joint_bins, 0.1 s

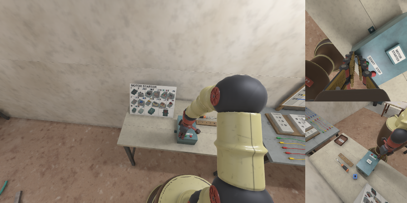R joints 8 5 41 109 1 25 -56, 452 -61 124, 0 0 -100, 73 -68 -1, 8. Torso joints 262. Base. Camera 55 185 972, 66 -4 -75, -6 -100 0

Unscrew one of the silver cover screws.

128 129 127 126 127 130 83 0 128 128 128 128
